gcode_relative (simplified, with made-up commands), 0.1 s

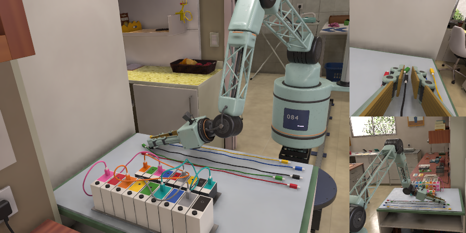R 787 -465 48, 0 -94 -35, -100 0 0, 20. Base. Camera 1692 170 597, -80 -47 -38, -48 87 -7

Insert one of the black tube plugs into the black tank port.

G91 G1 X0.6 Y0.5 Z-3.3
